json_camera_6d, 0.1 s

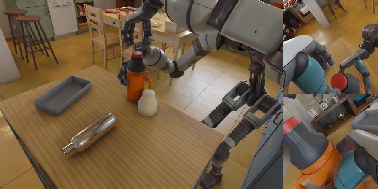R -30 -78 888, 33 84 -43, -92 19 -34, 87, tips 22 8 154, 29 117 157, 5 113 155. L -21 -224 772, -5 80 59, 76 41 -49, 60, tips 21 -18 153, 34 -98 154, 9 -98 154. Base. Camera 581, 5 -80 -60
{"right": {"position": [-0.030, -0.078, 0.888], "rotation": [0.203, -0.506, -0.838, -0.922, 0.188, -0.337], "gripper": 0.087, "thumb": [0.022, 0.008, 0.154], "index": [0.029, 0.117, 0.157], "middle": [0.005, 0.113, 0.155]}, "left": {"position": [-0.021, -0.224, 0.772], "rotation": [0.643, -0.426, 0.637, 0.764, 0.414, -0.495], "gripper": 0.060, "thumb": [0.021, -0.018, 0.153], "index": [0.034, -0.098, 0.154], "middle": [0.009, -0.098, 0.154]}, "base": [0.000, 0.000, 0.000]}

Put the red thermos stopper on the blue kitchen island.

{"right": {"position": [-0.031, -0.078, 0.888], "rotation": [0.200, -0.505, -0.840, -0.923, 0.191, -0.335], "gripper": 0.073, "thumb": [0.023, 0.044, 0.150], "index": [0.029, 0.105, 0.159], "middle": [0.006, 0.098, 0.154]}, "left": {"position": [-0.022, -0.205, 0.785], "rotation": [0.642, -0.426, 0.637, 0.765, 0.415, -0.493], "gripper": 0.059, "thumb": [0.021, -0.019, 0.153], "index": [0.033, -0.098, 0.155], "middle": [0.009, -0.098, 0.154]}, "base": [0.000, 0.000, 0.000]}
